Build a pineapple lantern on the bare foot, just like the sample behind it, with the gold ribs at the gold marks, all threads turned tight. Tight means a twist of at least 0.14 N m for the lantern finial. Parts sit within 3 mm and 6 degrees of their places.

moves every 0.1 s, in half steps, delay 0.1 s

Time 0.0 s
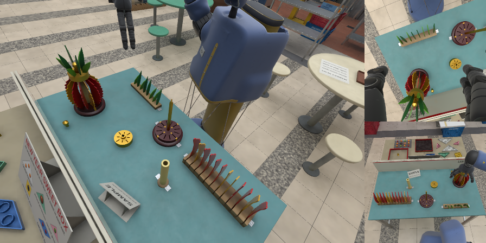C549 R447595452500600499534499406152t500408677i515590678m485590678e469500563

R504498498
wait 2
Re492498499
R502500498e488494501
Re486492500
Re486492500
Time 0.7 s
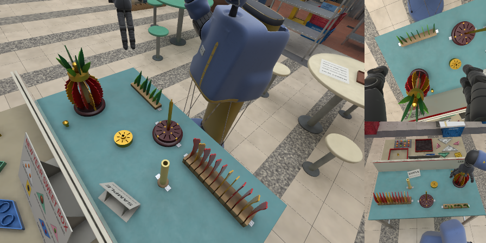C549 R447595452500600500534499406152t500408677i515590678m485590678e468498563

Re484490500
Re482488502
Re480486502
Re478484500
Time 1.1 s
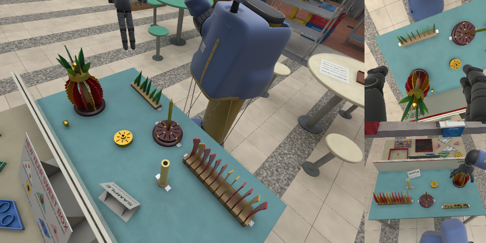C549 R447595452500600500534500406152t500408677i515590678m485590678e466496563

Re478484500
R504498498e478482500
Re476480499
Re474480499
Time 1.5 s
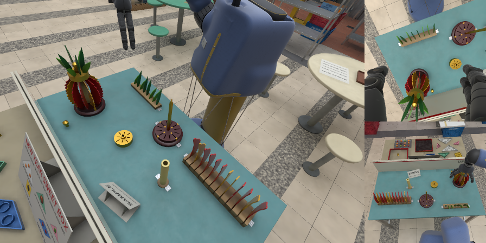C549 R447595452500600500534500406152t500408677i515590678m485590678e462492562

Re474480499
Re476478497
Re476478497
Re476480497
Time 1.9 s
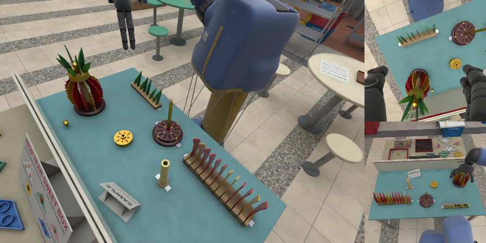C549 R447595452500600500534500406152t500408677i515590678m485590678e456485561

Re476480497
Re476480497
Re476480495
R504496498e476480495
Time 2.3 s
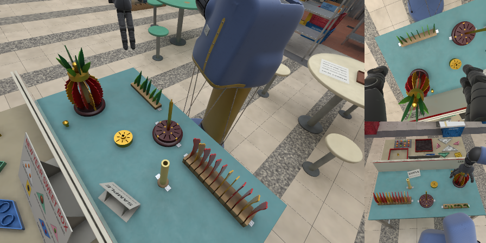C549 R447595452500600500534500406152t500408677i515590678m485590678e452480560

Re476480495
Re478480496
Re478482496
R504498498e478482496
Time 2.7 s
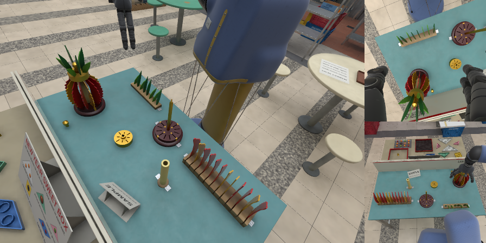C549 R447595452500600500534500406152t500408677i515590678m485590678e449477559

Re481480494
Re481482494
R504498500e481482494
Re481480494
